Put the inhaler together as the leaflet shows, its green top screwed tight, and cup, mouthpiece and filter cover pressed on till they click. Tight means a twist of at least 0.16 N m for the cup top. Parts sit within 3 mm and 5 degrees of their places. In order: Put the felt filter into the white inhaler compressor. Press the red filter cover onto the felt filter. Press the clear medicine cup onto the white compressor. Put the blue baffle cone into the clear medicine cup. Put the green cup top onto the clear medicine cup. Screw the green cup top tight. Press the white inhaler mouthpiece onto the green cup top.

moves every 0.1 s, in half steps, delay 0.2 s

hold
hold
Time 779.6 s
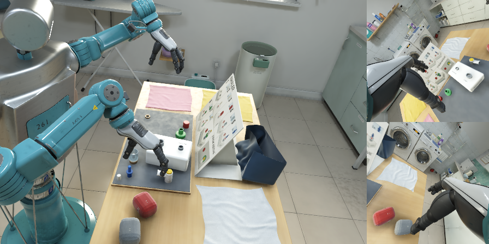C536 R491649397500600500593500463096t515488623i521606624m504606625e423623353 L498627508500600500407500537096t515512623i523394624m506394625e458618576

Li501500500
Li502500500m501500500
Li502500500m502500500
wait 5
R500494500 L500494500
R499482501e503504509 L499482501e504492496
R499466501e502500514 L496468501e504482496
R497454500e499490517 L496456501e506474492
R497446500499500499500e499480520 L499446501e510468488
R500448500e497472517 L501448499e506464489
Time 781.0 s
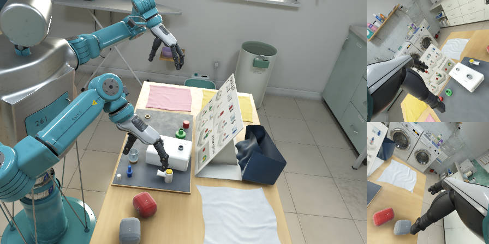C536 R491642397500600500593500463096t515488623i521606624m504606625e423622355 L498621508500600500407500537096t515512623i523394624m506394625e460615575

R500454500e495470515 L501452499e503464492
R500460500e495470515 L500456500e499464496
R500456500e495468515 L500456500e500464494
R500456500e495468515 L500456500e500464494
R503456500500500500500e497470517 L501456499e500464494
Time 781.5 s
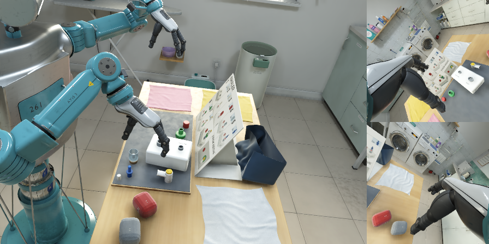C536 R491629397500600500593500463096t515488623i521606624m504606625e422614360 L498608508500600500407500537096t515512623i523394624m506394625e461605572

R501458499e498472518 L501456499e502466493
R501464499e497476517 L503462500e500468494
R501476499500500500500e498486515 L503476500e499478496
Re502502514 L501490499e503494494
hold
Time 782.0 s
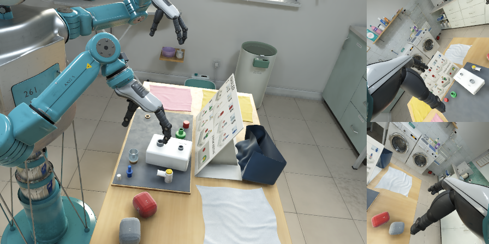C536 R491619397500600500593500463096t515488623i521606624m504606625e421608364 L498597508500600500407500537096t515512623i523394624m506394625e461596571

hold
R501496501500500500500
hold
hold
R489500494500492500500e486498483 L497510491500504500500t500496501i501508501m500505500
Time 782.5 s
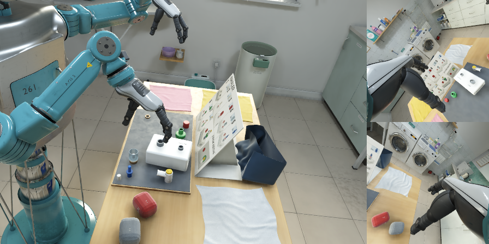C536 R491619397500600500593500463096t515488623i521606624m504606625e422609365 L498597508500600500407500537096t515512623i523394624m506394625e461596570

R475500485500482500500e473494462 L492524483500510500500t500490501i501514501m500511500
R458500473500468500500e455502446 L484542471500518500500t500488501i500514500m500512500
R443500466500454500500 L479556462500524500500t500487500i500511500m500512500
R428500458501448501500 L476570454500528500500t500488500i500512500m500512500
R417500452501448501500 L472582447500530500500t500488500i500513500m500512500
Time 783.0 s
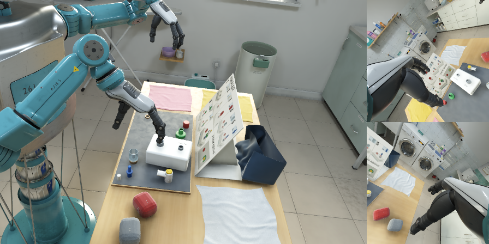C536 R483619392500600499599500484096t515488623i521606624m504606625e413609355 L496606502500600500412500548075t515499624i524411625m506407625e460599572

R413498448500448500500 L471586442500530500500t500488500i500512500m500512500
R411500446500446500500 L469588441499530501500t500489500i500512500m500512500
R413500448501446501500 L469588441499528501500t500490500i500505500m500512500
R420500452501446501500 L469588441500528500500t500491500i500505500m500505500
R432500459500446503500 L469588441500530500500t500497500i500502500m500505500
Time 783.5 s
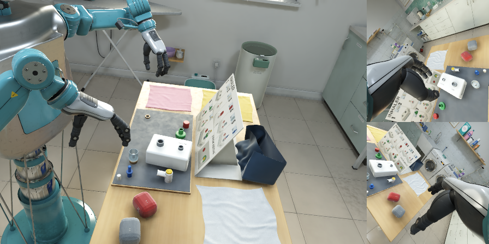C536 R458619378501600500593499537096t515488623i521606624m504606625e389614340 L487631485500600500430500572036t515480625i524429625m506428625e460608571

R445500467500450503500 L469588441500530500500t500497500
R461498476501460501500 L469588444497528500500t500496499i500503499m500504499
R474500484501474501500 L468588442497528500500t500498500i500501500m500501500
R486500491 L469588441500528500500i500499500
L469588441500530500500
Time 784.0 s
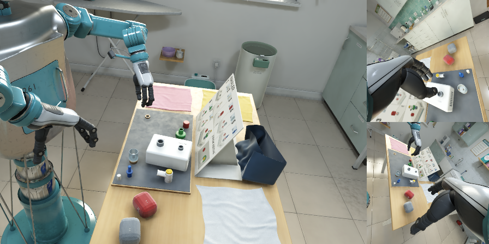C536 R447619371500600500574500567096t515488623i521606624m504606625e378614336 L479654470500600500452500588028t515475624i524432625m506432625e462621563

R500500500500500500500 L471588442500530500500i500499500
L471588442499528499500
R500500500 L469586441499528499500
L468586442500528500500
L471584445500528500500
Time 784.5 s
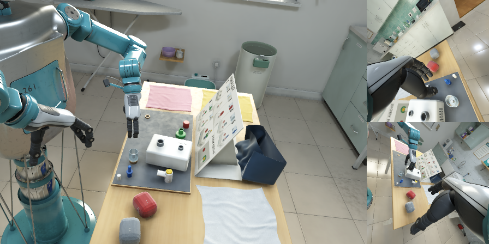C536 R447619371500600500574500567096t515488623i521606624m504606625e377614336 L471676456500600500474500597029t515476624i524431625m506431625e462636551

L473580448497530500500e500530453
L477570455497530500500
L484558466500526500500
L488542478500520500500
L493528490500514500500
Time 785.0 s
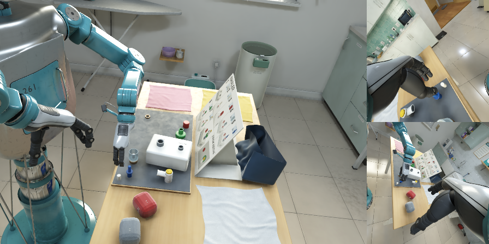C536 R447619371500600500574500567096t515488623i521606624m504606625e377614336 L465695443500600500500500600029t515476624i524431625m506431625e462644539

L497516497
hold
hold
hold
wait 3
L500512500
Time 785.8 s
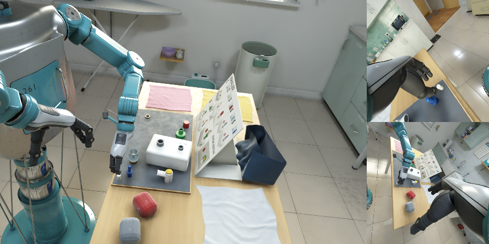C536 R447619371500600500574500567096t515488623i521606624m504606625e377614336 L464699442500600500507500600029t515476624i524431625m506431625e462645537

L501526499
L501536499
L500540500
L500538500
L500532500
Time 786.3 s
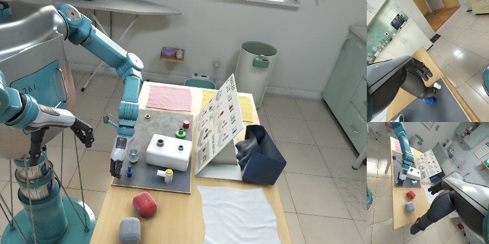C536 R447619371500600500574500567096t515488623i521606624m504606625e377614336 L464707442500600500507500600029t515476624i524431625m506431625e460647536

L500518500
hold
L500500500
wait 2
Lt500495500i500504500m500505500
hold
Lt500495500i500505500m500505500
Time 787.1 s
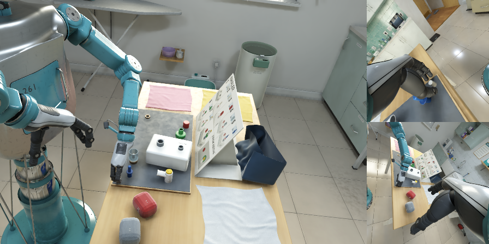C536 R447619371500600500574500567096t515488623i521606624m504606625e377614336 L464711442500600500507500600029t515475624i524431625m506432625e459648535

Lt500495500i500505500m501505500
Lt500496500i500505500m501505500
Lt500495500i500505500m500505500
Lt500495500i500505500m500506500
Lt500495500i500505500m500506500
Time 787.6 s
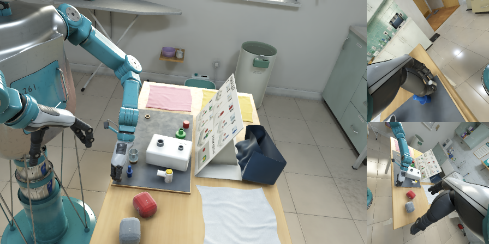C536 R447619371500600500574500567096t515488623i521606624m504606625e377614336 L464711442500600500507500600013t516468625i524439625m507440626e459648535

Lt499500500i500505500m500501500
Lt500497499i499501500m500502499
Lt500492497i499502499m499503498
Lt501488496i499503498m499505497
L500496500t501491498m500504498
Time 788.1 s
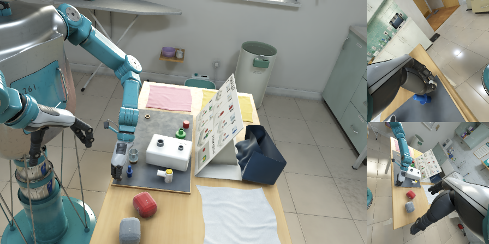C536 R447619371500600500574500567096t515488623i521606624m504606625e377614336 L464711442500600500507500600007t515465625i524443626m507444626e459648535

L500490500t500493498m500504498
L500480500
L500472500
L504460502
L507446504500496500500
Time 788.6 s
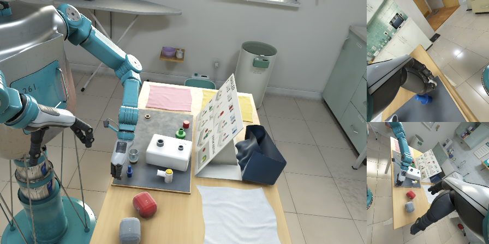C536 R447619371500600500574500567096t515488623i521606624m504606625e377614336 L464708442500600500507500600005t516464624i524443625m506444625e460647536

L522436512500490500500
L546432523500482500500
L565440535500478500500
L582452544500478500500
L592466548500478500500
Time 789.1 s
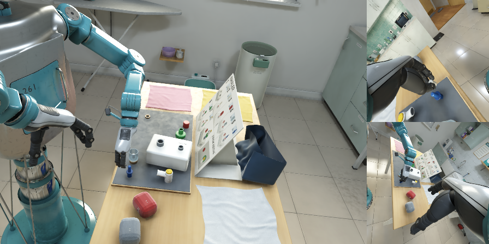C536 R447619371500600500574500567096t515488623i521606624m504606625e377614336 L471692445500600500497500600005t516464624i524443625m506444625e464640541

L596478550500478500500
L597488551500478500500
L597494551500478500500
L597496551500476500500
L593498550500476500500t500491497
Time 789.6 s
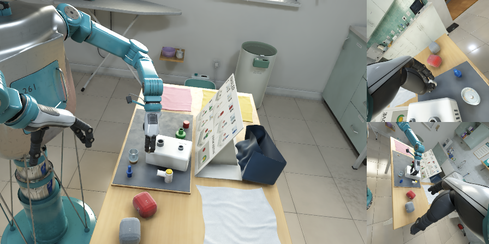C536 R447619371500600500574500567096t515488623i521606624m504606625e377614336 L498685459500600500475500597005t516464624i524443625m506444625e465634549

L585498544501478499500t500490497i499505499m500505498
L570502536501478499500i499505498e507488499
L551508526500480500500t500490497e506492497
L533512518500486500500t500492497i499504498
L517510509500492497500t500493498i499503499m500504499
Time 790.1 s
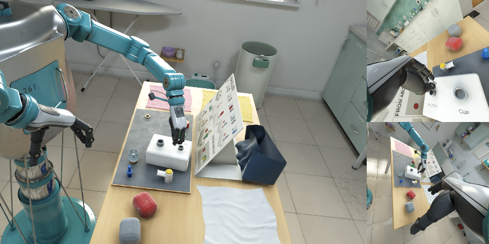C536 R447619371500600500574500567096t515488623i521606624m504606625e377614336 L519686470499600500456500590005t516464624i524443625m507444625e466631549

L507506504
hold
hold
hold
hold
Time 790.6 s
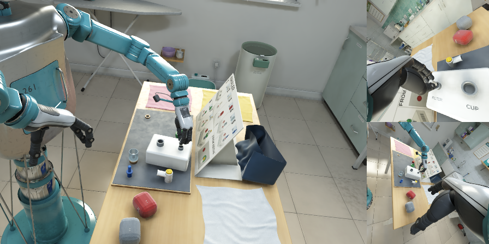C536 R447619371500600500574500567096t515488623i521606624m504606625e377614336 L521687471501600500453500588006t516464624i524442625m507444626e466631549

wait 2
L500502500
L503504500
L503508500
L501510501
L500512500
L500512500
L500512500
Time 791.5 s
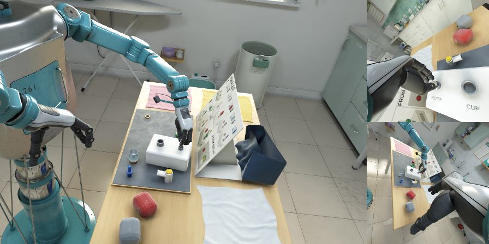C536 R447619371500600500574500567096t515488623i521606624m504606625e377614336 L521689471501600500453500588006t516464624i524442625m507444626e466632548

L500512500
L499512499
L500512500
L500508500
hold
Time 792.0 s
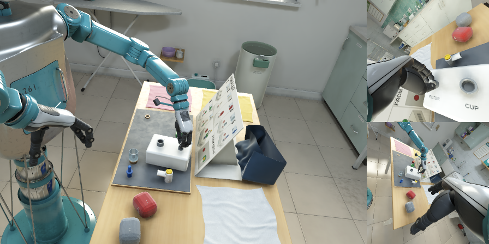C536 R447619371500600500574500567096t515488623i521606624m504606625e377614336 L521692471501600500453500588006t516464624i524442625m507444626e466633548

Lt500491498i499504499m499504498
Lt500490497m499505498
Li499505498m499505497
Lt500493498i499503499m500503499
Lt500499500i500501500m500501500
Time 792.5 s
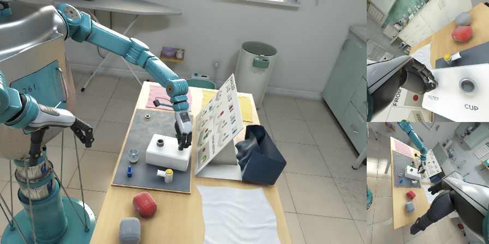C536 R446619371500600500574500567096t515488623i521606624m504606625e377614336 L521692471501600500453501588005t516464625i524443625m506445625e466633548

L501500501t500501500i500499500m500499500
Lt500502500i500498500m500498500
L500498500t500502500i500497500m500497500
L500488500t500502500i500497500m500497501
L500476503t500506500i500494500m500491500
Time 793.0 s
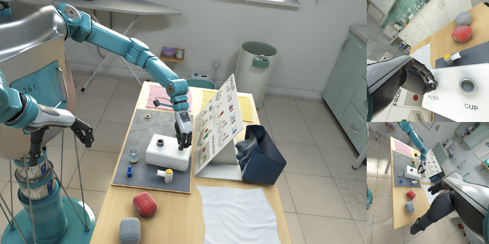C536 R447619371500600500574500567096t515488623i521606624m504606625e377614336 L521692472501600500453500588009t516467625i524441625m506444625e466633548

L502460511499498501500t500510500i500489500m500487500
L503454527500496503500t500513500i500486500m500485500
L507464557501492501500i500490500
L510484581500490500500
L511504597500490500500
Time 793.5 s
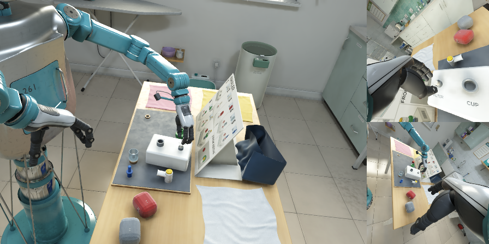C536 R447619371500600500574500567096t515488623i521606624m504606625e377614336 L522684476500600500451500587035t516478625i524427625m506428626e465629554

L512518601500490500500
L511528602500488500500
L514532602500488500500
L512532601501488501500
L512532601501488501500
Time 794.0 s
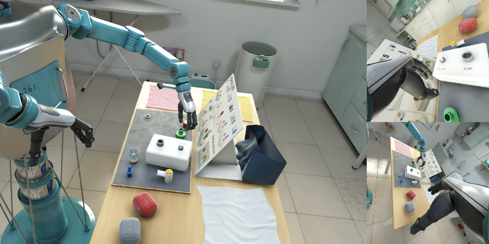C536 R447619371500600500574500567096t515488623i521606624m504606625e377614336 L525687501500600500442500582042t516481625i524424625m506425626e457625567

L511532597500490500500
L511530588500490500500e484492518
L507528572500488500500e490494512
L507524557500488500500
L503522535
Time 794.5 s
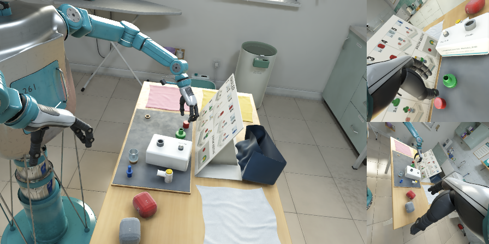C536 R447619371500600500574500567096t515488623i521606624m504606625e377614336 L528695526499600500434500575042t516482625i524424625m506425626e452623573

L504518519501496501500
L501512507
hold
hold
hold
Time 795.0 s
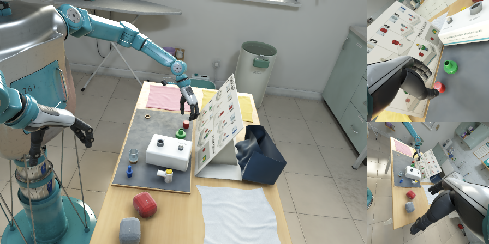C536 R447619371500600500574500567096t515488623i521606624m504606625e377614336 L529700533499600500431499572042t516482625i524424625m506425626e451625573

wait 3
L501512499500500497500
L501526499
L500538500
L500540500
L500538500
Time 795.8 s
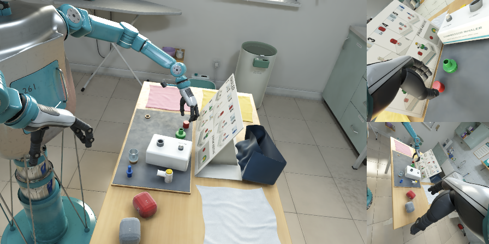C536 R447619371500600500574500567096t515488623i521606624m504606625e377614336 L529703533500600500431500572042t516482625i524424625m506425626e452628571

L500530500
L500518500
hold
hold
hold
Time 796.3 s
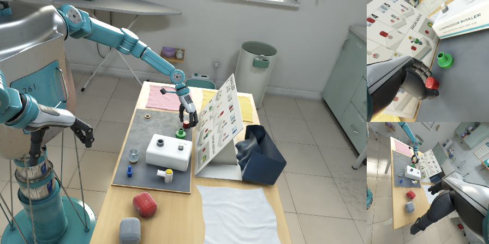C536 R447619371500600500574500567096t515488623i521606624m504606625e377614336 L529711533500600500430500572042t516482625i524424625m506425626e452632568

Lt499492500i500505500m500506500
hold
Lt500492500i500505500m500506500
Lt500493500i500505500m500506500
Lt500494500i500505500m500506500
Lt500499499i500505500m500501499
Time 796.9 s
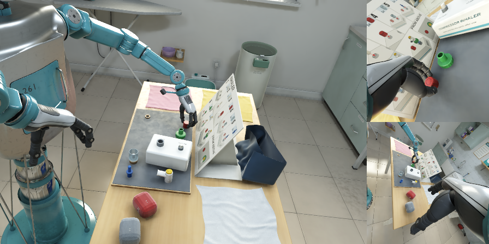C536 R447619371500600500574500567096t515488623i521606624m504606625e377614336 L529711533500600500431500572025t515472625i524432625m506432626e452632568

Lt500497499i500501500m500502499
Lt501489497i499503499m500505498
Lt501482495i499506498m500508497
Lt502478493i499509497m500511496
L500496500t501480494
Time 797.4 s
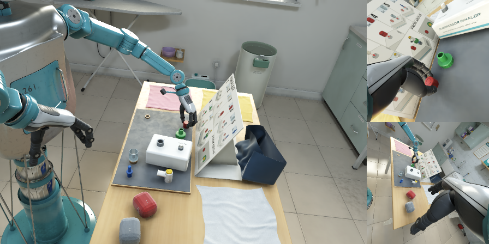C536 R447619371500600500574500567096t515488623i521606624m504606625e377614336 L529711533500600500431500572022t515471625i524433625m506433626e452632568

L500490500t501486496i499505498m500509497
L500480500i499505499
L500472500
L499464490
L498460474500502500500
